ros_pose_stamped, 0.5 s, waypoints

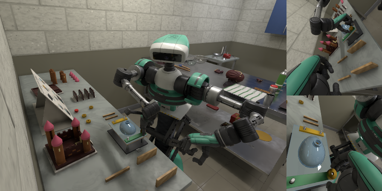R 402 76 92, 0 -1 -100, -77 -64 0, 36, tips 15 21 124, 24 72 125, 6 72 126, -10 40 66, -21 39 60. L 519 367 188, 39 -13 -91, -4 99 -16, 16, tips 17 -26 107, 17 -69 108, 6 -44 74, -10 -40 66, -21 -39 60. Base. Camera 987 482 658, -72 -53 -45, -61 79 7
right_pose: {position: {x: 0.4020, y: 0.0758, z: 0.0923}, orientation: {x: 0.905, y: -0.425, z: 0.003, w: 0.002}}
right_gripper: {position: 0.0357}
right_thumb: {thumb_x: 0.0146, thumb_y: 0.0214, thumb_z: 0.1245}
right_index: {index_x: 0.0236, index_y: 0.0721, index_z: 0.1254}
right_middle: {middle_x: 0.0062, middle_y: 0.0722, middle_z: 0.1256}
right_ring: {ring_x: -0.0100, ring_y: 0.0402, ring_z: 0.0661}
right_little: {little_x: -0.0212, little_y: 0.0389, little_z: 0.0597}
left_pose: {position: {x: 0.5187, y: 0.3665, z: 0.1875}, orientation: {x: -0.038, y: 0.976, z: -0.076, w: 0.199}}
left_gripper: {position: 0.0156}
left_thumb: {thumb_x: 0.0170, thumb_y: -0.0256, thumb_z: 0.1066}
left_index: {index_x: 0.0170, index_y: -0.0687, index_z: 0.1080}
left_middle: {middle_x: 0.0064, middle_y: -0.0437, middle_z: 0.0743}
left_ring: {ring_x: -0.0100, ring_y: -0.0399, ring_z: 0.0658}
left_little: {little_x: -0.0211, little_y: -0.0388, little_z: 0.0597}
base: {forward: 0.0000, left: 0.0000, turn_left: 0.000}

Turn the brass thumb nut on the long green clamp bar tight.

right_pose: {position: {x: 0.4029, y: 0.0745, z: 0.0925}, orientation: {x: 0.913, y: -0.407, z: 0.004, w: 0.006}}
right_gripper: {position: 0.0344}
right_thumb: {thumb_x: 0.0141, thumb_y: 0.0222, thumb_z: 0.1243}
right_index: {index_x: 0.0236, index_y: 0.0706, index_z: 0.1254}
right_middle: {middle_x: 0.0062, middle_y: 0.0706, middle_z: 0.1256}
right_ring: {ring_x: -0.0100, ring_y: 0.0404, ring_z: 0.0657}
right_little: {little_x: -0.0209, little_y: 0.0388, little_z: 0.0597}
left_pose: {position: {x: 0.5189, y: 0.3662, z: 0.1871}, orientation: {x: -0.036, y: 0.977, z: -0.069, w: 0.201}}
left_gripper: {position: 0.0155}
left_thumb: {thumb_x: 0.0169, thumb_y: -0.0248, thumb_z: 0.1067}
left_index: {index_x: 0.0167, index_y: -0.0687, index_z: 0.1079}
left_middle: {middle_x: 0.0064, middle_y: -0.0438, middle_z: 0.0744}
left_ring: {ring_x: -0.0101, ring_y: -0.0396, ring_z: 0.0655}
left_little: {little_x: -0.0214, little_y: -0.0392, little_z: 0.0591}
base: {forward: -0.0004, left: -0.0005, turn_left: 0.000}
